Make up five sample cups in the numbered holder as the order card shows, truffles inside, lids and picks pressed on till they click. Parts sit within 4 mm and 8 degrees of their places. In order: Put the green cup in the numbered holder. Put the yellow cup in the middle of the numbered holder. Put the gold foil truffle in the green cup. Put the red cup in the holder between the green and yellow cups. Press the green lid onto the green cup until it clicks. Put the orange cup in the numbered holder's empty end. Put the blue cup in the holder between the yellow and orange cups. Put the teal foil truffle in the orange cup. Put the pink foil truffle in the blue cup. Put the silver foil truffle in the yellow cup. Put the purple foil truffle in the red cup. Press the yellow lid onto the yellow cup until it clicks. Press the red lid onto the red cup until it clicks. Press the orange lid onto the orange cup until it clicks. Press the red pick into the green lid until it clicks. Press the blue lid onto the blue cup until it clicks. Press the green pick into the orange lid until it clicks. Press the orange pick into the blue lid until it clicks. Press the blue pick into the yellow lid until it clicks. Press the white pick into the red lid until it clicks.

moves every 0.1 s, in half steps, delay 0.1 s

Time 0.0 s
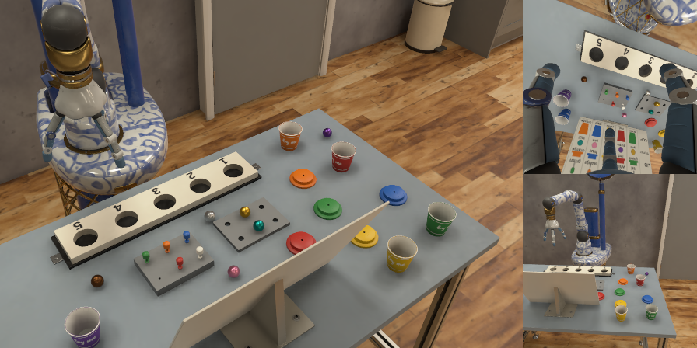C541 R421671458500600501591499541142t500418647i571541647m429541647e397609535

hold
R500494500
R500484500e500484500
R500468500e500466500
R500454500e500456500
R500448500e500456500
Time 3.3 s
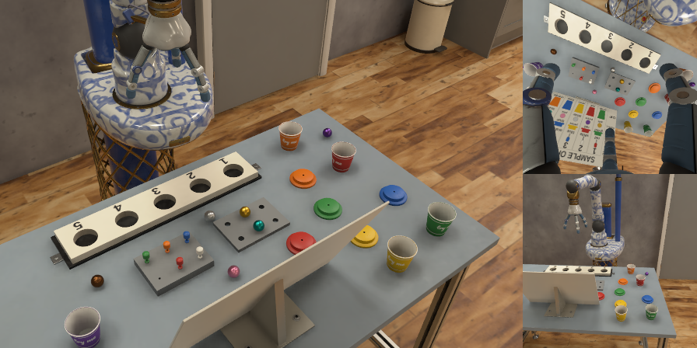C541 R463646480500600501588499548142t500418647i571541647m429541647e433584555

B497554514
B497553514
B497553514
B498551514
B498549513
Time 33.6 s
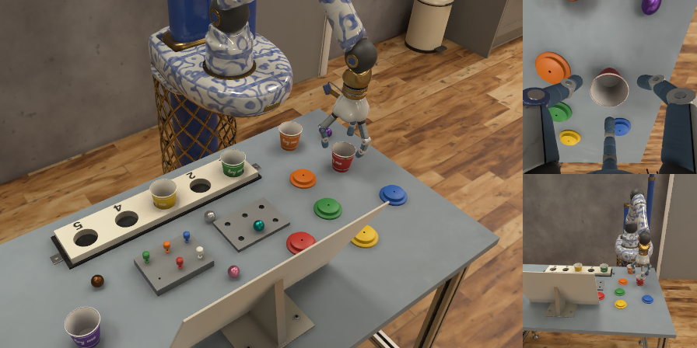C541 R561717524499600500599501512086t500449646i544526647m456525646e519601566

R500500500
R500502500t500503500i498498500m503499500
R500514498t500509500i493496500m508496500
R500528498t500512500i490494500m511494500
R500532498t500512500i490494500m510494500
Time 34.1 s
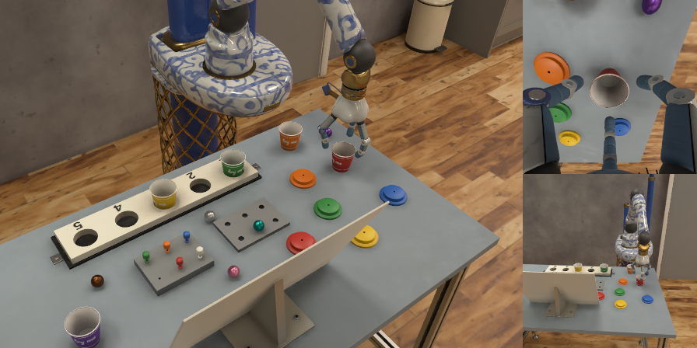C541 R561718524500600500599500512080t500452646i542524647m458524646e519601566

R500528500t500512500i490494500m510494500
R498520502t500504500i496498500m503498500
R500512500t500503499i495497499m505497499
Rt500505498i491495497m509495497
Rt500507498i489494497m511494497
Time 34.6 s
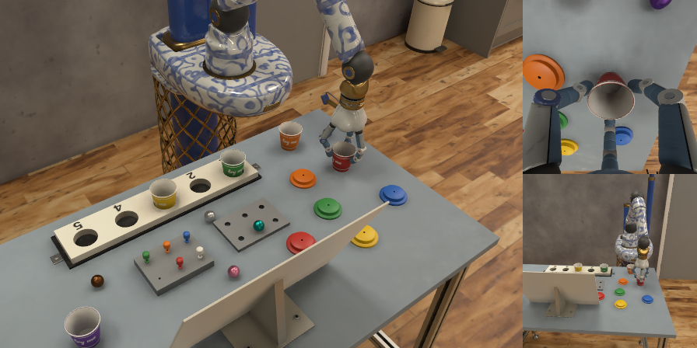C541 R561725523500600500599500512056t500465646i532518647m469518646e521604563

Rt500507498m509495497
hold
Ri492495498
hold
R498496500t500505499i493496498m507496498
R494480498t500504499i494496498m506497499
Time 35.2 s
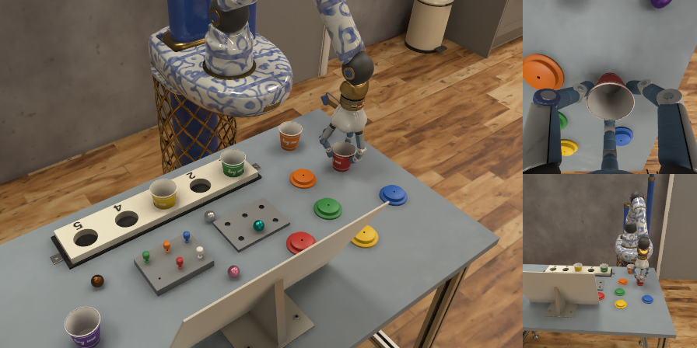C541 R561725523500600500599500512052t500466646i530517646m471516646e521604563

R486458496t500503499i495497498m505498499
R462444487i496497499m504498499
R435438480i497498499
R419442474m503498499
R413446472i497498499
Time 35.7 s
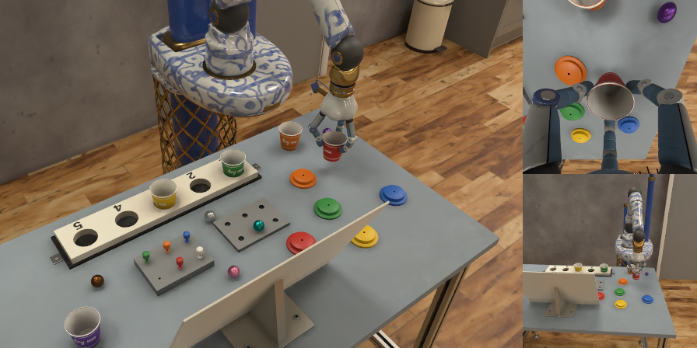C541 R551712520500600500599500512052t500466646i530517646m471517646e513598567

R409452469t500502500
R407458469500500502500
R405462469
R403466469i498498500m503499500
R401472469
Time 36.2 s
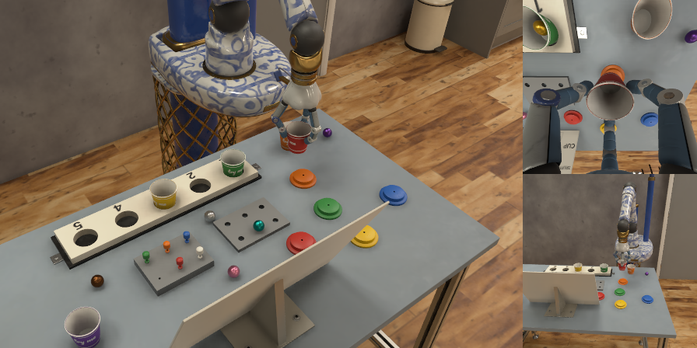C541 R527701513501600500599499512053t500465646i530517646m470516646e499591572

R401478467
R399484467i497498499
R399492467
R399502467
R401512467e485510476
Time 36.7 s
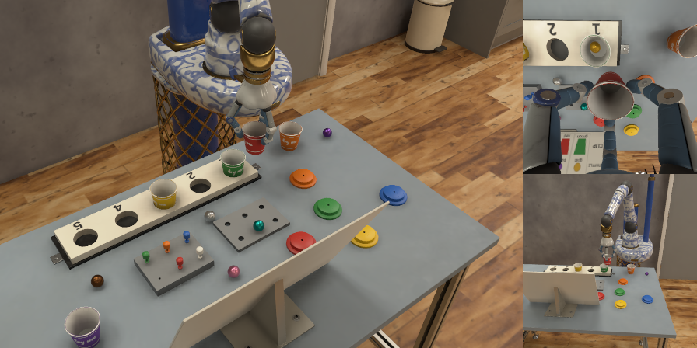C541 R500697505501600500599499512054t500466646i531517646m470517646e491590572

R405526469m503498499
R409540471
R417556474
R429564478
R446560484
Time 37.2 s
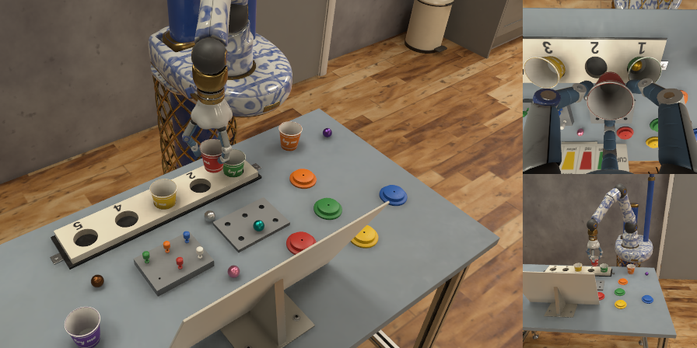C541 R476707497501600501599499512053t500466646i531517646m470517646e485595562

R464546489
R484526496
hold
hold
R500498500
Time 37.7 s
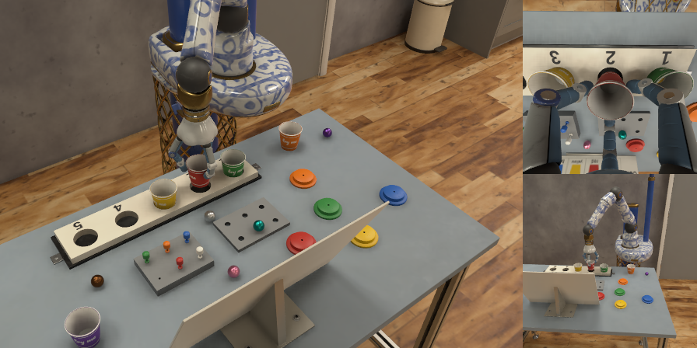C541 R470715495500600500599500512053t500466646i531517646m470517646e482599555

hold
hold
R500514500
R500530500
R500534500
R500528500
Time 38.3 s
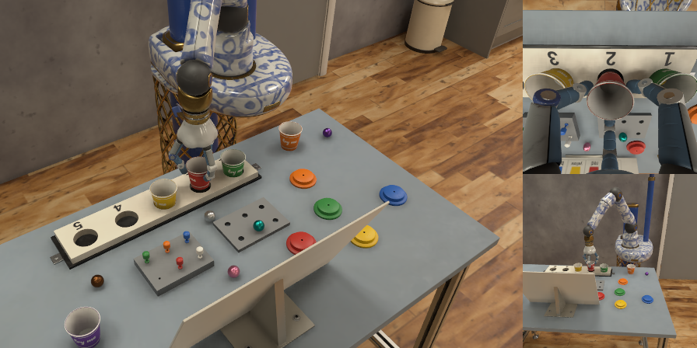C541 R470718495500600500599500512053t500466646i531517646m470517646e481600554

R500520502i497499499m502497499
R500514500
R500508500
hold
hold
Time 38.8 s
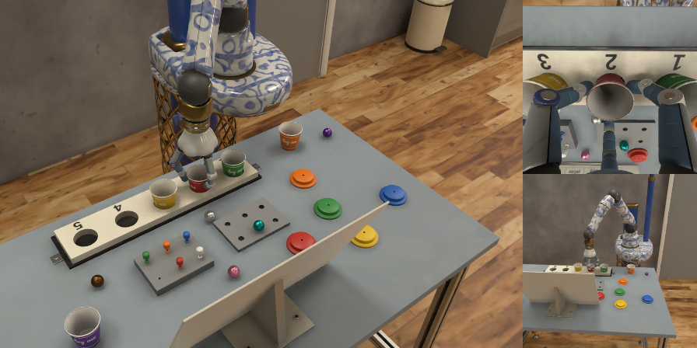C541 R470723495500600500599500512053t500466646i531517646m470516646e481603551

R500500500i498499500m502499499
Rt500501500i499500500m501500500
R500498500t500499500i501500500m499500500
Rt500498500i501501500m499501500
Rt500498500i502501500m498501500
Rt500497500i502501500m498501500
Rt500494500i505503500m495503500
Rt500492500i506504500m494505500
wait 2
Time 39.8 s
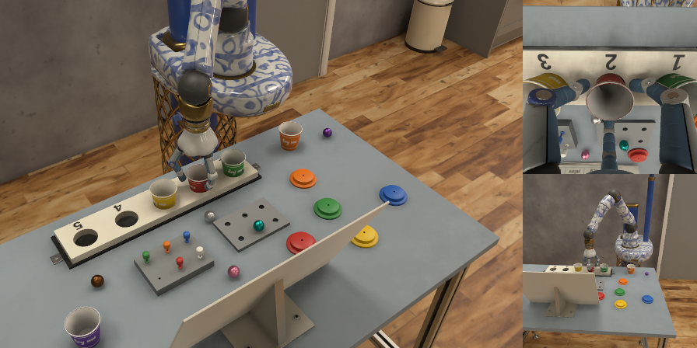C541 R470723495500600500599500512066t500459646i535520646m464519646e481602551

Ri502501501m498502501
hold
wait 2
R500476500t500494500i505503500m495503500
R504450500
R524430497
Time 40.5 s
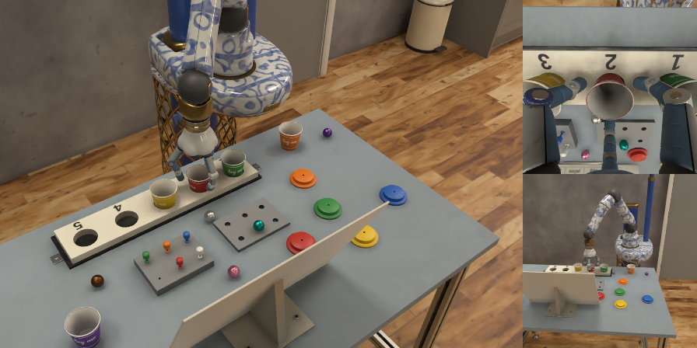C541 R470721495500600500599500512076t500454646i540523647m460523647e481602552

R550428491
R578448486
R600474485
R611494483
R610504485
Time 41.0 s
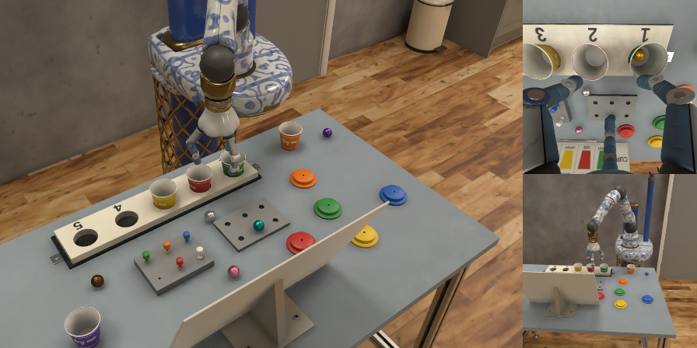C541 R485707493500600500599500512085t500450646i544525647m456525647e488597559

R608512485
R606522485
R606530485
R604534485
R604536485
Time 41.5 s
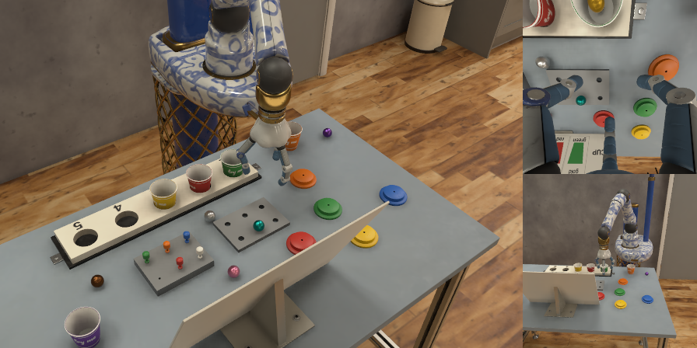C541 R514711488499600501599501512086t500450646i544525647m456525647e500602553

R602540485
R600542487
R596542487
R580534488
R558526492
